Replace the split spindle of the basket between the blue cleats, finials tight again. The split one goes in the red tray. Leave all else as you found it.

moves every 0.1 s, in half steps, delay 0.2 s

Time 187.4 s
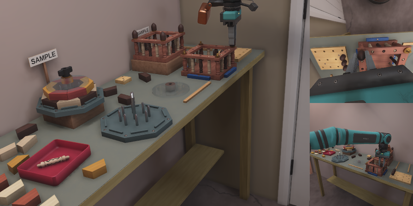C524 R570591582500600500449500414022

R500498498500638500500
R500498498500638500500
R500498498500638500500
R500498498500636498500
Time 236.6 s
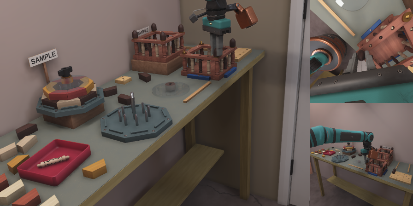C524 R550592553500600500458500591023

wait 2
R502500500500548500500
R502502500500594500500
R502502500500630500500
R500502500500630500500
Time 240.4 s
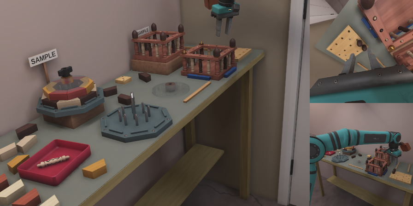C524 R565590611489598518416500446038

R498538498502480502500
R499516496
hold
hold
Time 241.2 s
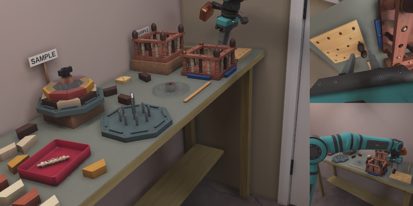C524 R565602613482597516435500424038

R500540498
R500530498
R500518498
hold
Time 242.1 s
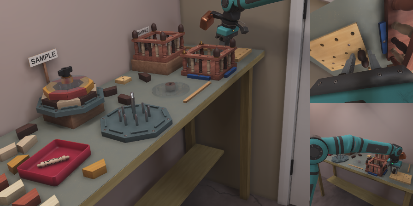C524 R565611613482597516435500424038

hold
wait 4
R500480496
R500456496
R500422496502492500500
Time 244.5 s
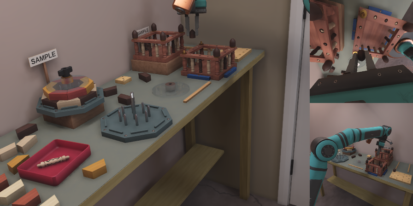C524 R529579580497597477600501491022

R488496486
hold
hold
hold
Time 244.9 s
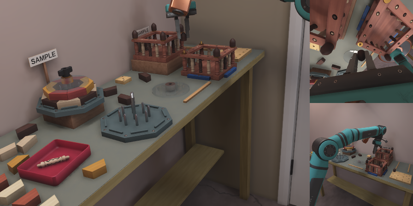C524 R521579573502597476600500510022

R500510498
R500524498
R500540498
R502546498
R502540498
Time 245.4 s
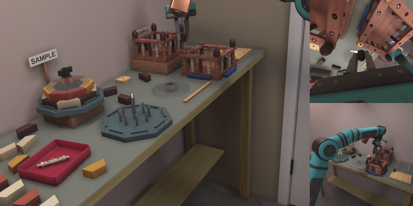C524 R521581573502597476600500510022

R502530498
R500520500
R500516500
hold
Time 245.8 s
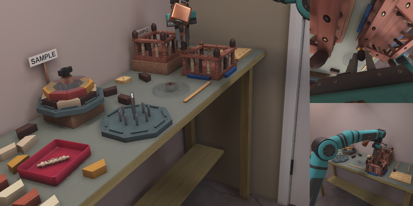C524 R521588573502597476600500509022

R502504498
hold
hold
R500498498500546500500
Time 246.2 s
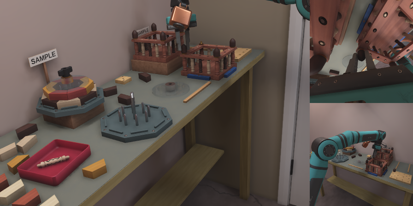C524 R521591573502597476600500509022

R500498498502594500500
R500498498502632500500
R500498498500640500500
R500498498500638500500
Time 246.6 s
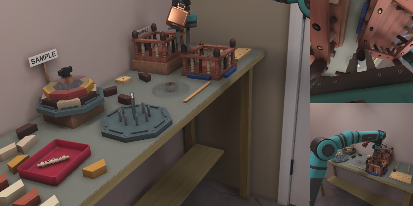C524 R521591573497597476599500487022

R500498500500636500500
R500498500500634500500
R500498500500632502500
R500498500500628502500
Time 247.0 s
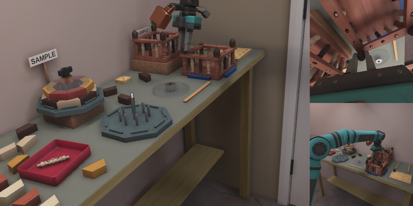C524 R521591573480597487557500418022

R500498500502624502500
R500498500502620500500
R500498500500618500500
R500498500500618500500
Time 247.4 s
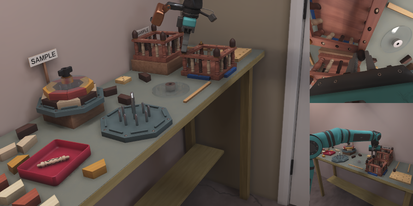C524 R521591574477597504482500402022

R500498500500618500500
R500498500502618500500
R502498500502618502500
R502498500502620500500
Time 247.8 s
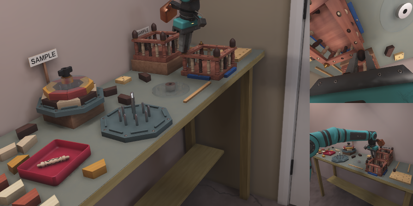C524 R521591574486597519421500438022

R502498498500624500500
R502498498500628500500
R502498498500630500500
R502498498500634500500
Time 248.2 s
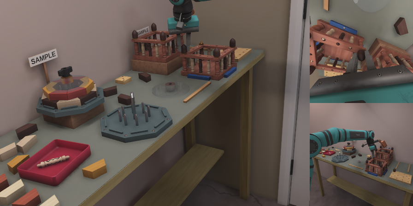C524 R521591574502597524400500506022

R502498498500636500500
R502498498500640500500
R502498500500640500500
R502498500500630500500
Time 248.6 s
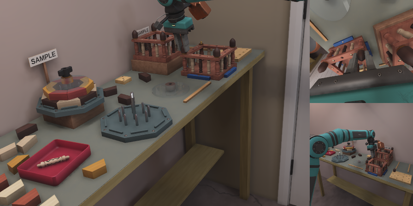C524 R521591574519597516435500576022

R502498500500588500500
R502498500500544500500
hold
hold
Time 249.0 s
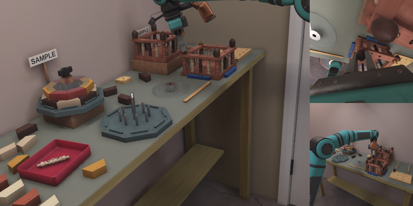C524 R521591573524597499506500600022

hold
R502498500500452500510
R502498500500406500508
R502496500500368500500
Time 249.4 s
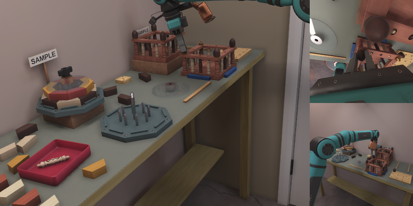C524 R521591573524597497511500599022

R502496498500360500500
R502496500500360500500
R500496500502362500500
R502496500502364502500
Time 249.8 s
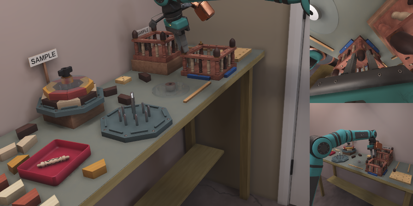C524 R521591574521597512449501586030

R502496500502368502500
R502496500502370502500
R500498500502374500500
R500498498502378500500
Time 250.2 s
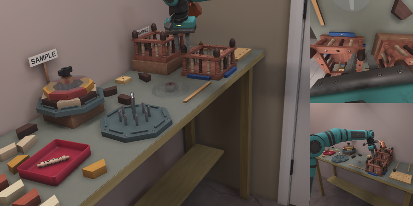C524 R521591574508597522405501531030

R500496498500382500500
R502496498500382502500
R500498498500382502500
R502498498500382502500
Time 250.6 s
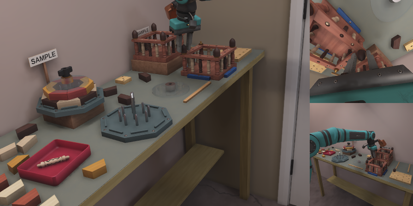C524 R521591574489597521414501450030

R500496498500382502500
R500498498500380500500
R500498498500376500500
R500498496498372500500
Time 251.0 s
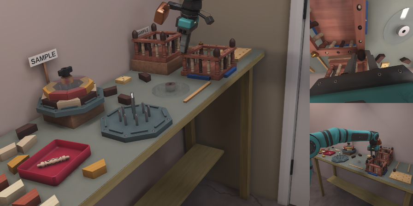C524 R521591574477597508468501405030

R502496496498368500500
R502498498498366500500
R502498498498362500500
R502498498498362500500
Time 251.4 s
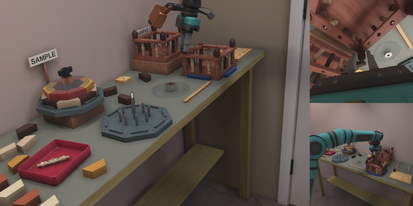C524 R520591573478597490542501409030

R502498496500360498500
R504496497500370498500
R502498496500410498500
R502496498498456498500
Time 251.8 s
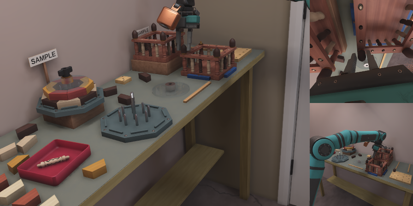C524 R521591573492597477596501471030

R502498498
hold
hold
R500498498500550500470
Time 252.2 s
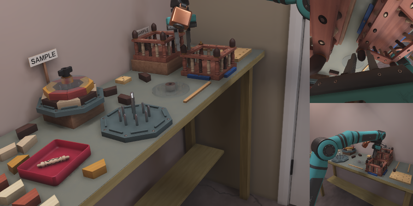C524 R521591573502597476599500510030

R500498500500600500500
R502496500500636500500
R500496500502642500500
R500496500502640500500
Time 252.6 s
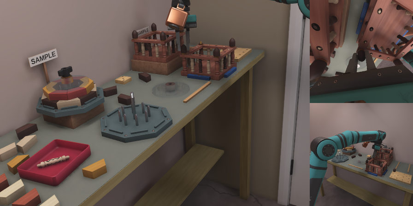C524 R521591573497597476599500486022

R500496500502638502500
R500496500500634502500
R500496500500630502500
R500496500500628502500
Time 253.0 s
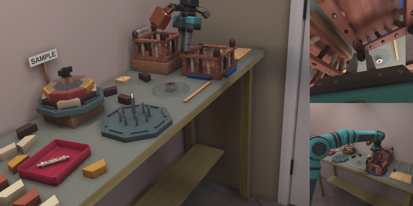C524 R521591573481597487555500416022

R500496500500624502500
R502496500502620500500
R502496500500618500500
R502496500500618500500
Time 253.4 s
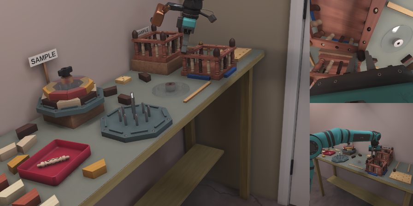C524 R521591573477597505480500402022

R502496500500618502500
R500496500502618500500
R502496500502618500500
R502496500502622500500
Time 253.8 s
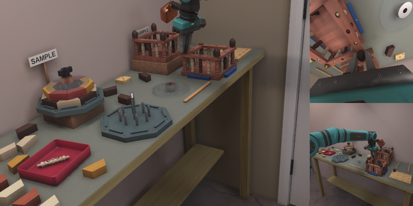C524 R521591574486597519420500439022

R502496500500624500500
R502496500500628500500
R502496498500630500500
R502496498500634500500
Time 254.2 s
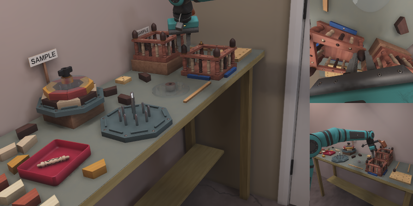C524 R521591574502597524400500508022

R502496498500638500500
R502496498500640500500
R502496498500640500500
R502496498500626500500
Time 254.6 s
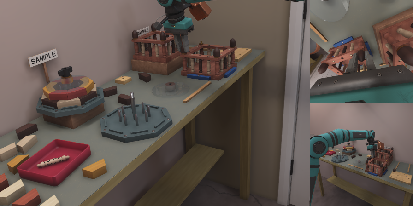C524 R521591574519597516437500577022

R502496498498584500500
R502496498498540500500
hold
hold
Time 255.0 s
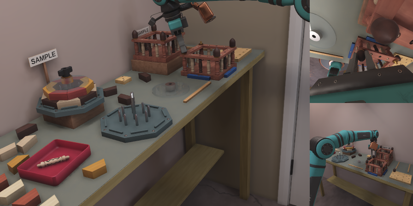C524 R521591573524597499506499600022

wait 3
R504496500
R504494500
R504494500500500500500
hold
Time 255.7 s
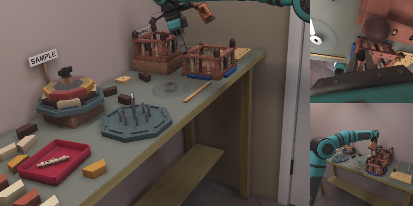C524 R521591573524597498511500599022

hold
R502496500500454500510
R502496500500406500508
R502496498500368500500
R502498498502360500500
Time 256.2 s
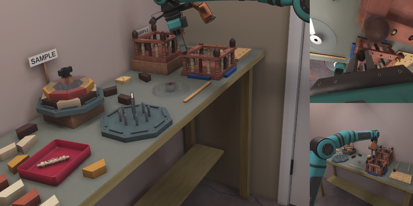C524 R521591574524597499506500600030

R502498500502360500500
R500498500502362500500
R500498500502364500500
R500498500502368500500
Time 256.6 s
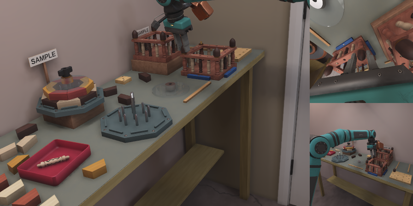C524 R521591574518597516432500574030

R502498500502372500500
R500498500502376500500
R500498498500378502500
R500496498500380502500
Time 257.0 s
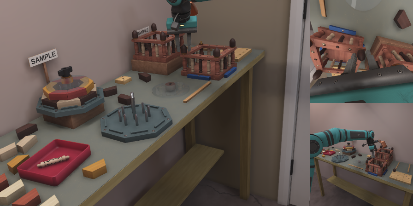C524 R521591574501597524400501502030

R502498498500382502500
R500498498500382502500
R500498498500382502500
R500496498500382500500
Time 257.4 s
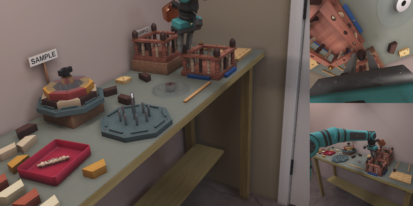C524 R521591574485597518424501435030

R502498498500380500500
R502498498500376500500
R502498498498372502500
R502496498498370500500
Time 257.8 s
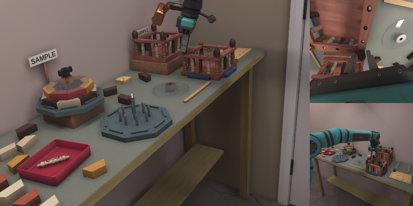C524 R521591574477597504486501401030

R502498498498366500500
R500498496500364500500
R502498496500360500500
R502498496498360498500
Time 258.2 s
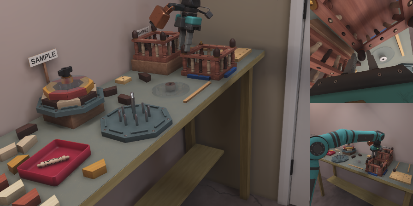C524 R521591574481597486560500420030

R502498498498370498500
R500498498498412498500
R502496498500456498500
hold
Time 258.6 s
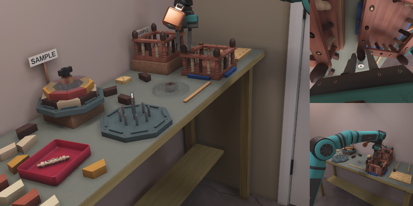C524 R521591573497597476600501490030

hold
hold
hold
hold
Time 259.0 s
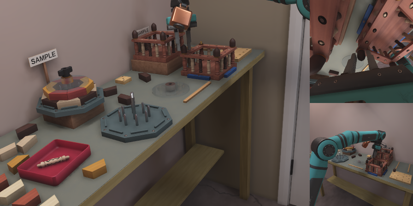C524 R521591573502597476600500510030

R500498498
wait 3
R502498498500548500470
R502498500500594500500
R502498500500630502500
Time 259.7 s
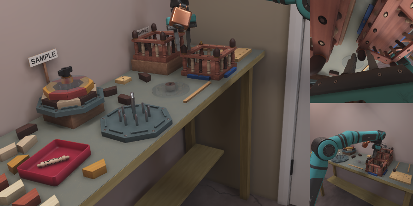C524 R521591573502597476600500509030

R500498500500638502500
R500498500500640502500
R500498500500638502500
R500498500500634500500
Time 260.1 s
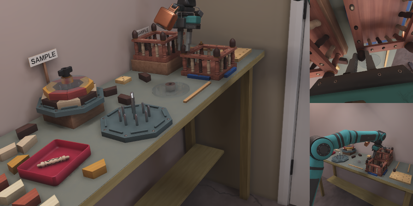C524 R521591573486597481579500439022

R500498500500632500500
R500498500500628500500
R500496500502624502500
R502496500502620502500
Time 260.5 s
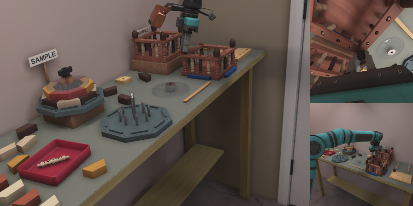C524 R521591574477597497510500400022

R502496500500618500500
R502496500500618500500
R502496500500618500500
R502496500502618500500
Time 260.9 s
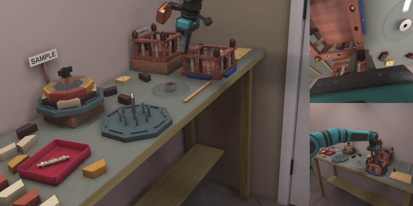C524 R521591574481597514441500419022

R502498500502618500500
R502498500500620500500
R502498500500624500500
R502498500500628500500
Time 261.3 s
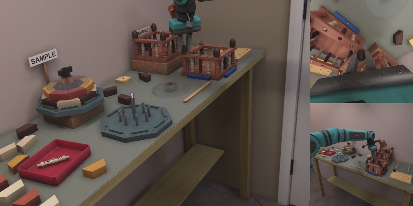C524 R521592574495597524402500478022

R502498498500632500500
R502498498500634500500
R502498498500636500500
R502498498500638500500
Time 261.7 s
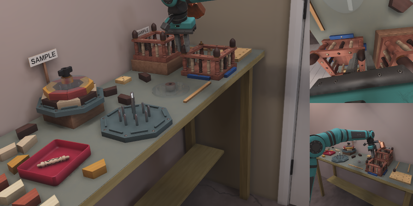C524 R521592574513597521415500553022

R502498498500640500500
R502498500500630500500
R502498500500590500500
hold
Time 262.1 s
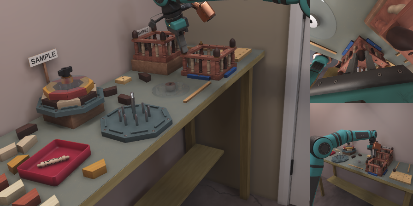C524 R521592574524597505482499598022

hold
hold
R502496500500492500510
R502496500500452500508
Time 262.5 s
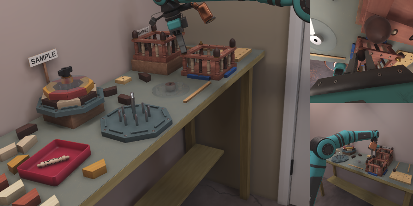C524 R521592573524597498511499599022

R502496500500404500500
R502496498500370500500
R502496498500358500500
R502496500500358500500
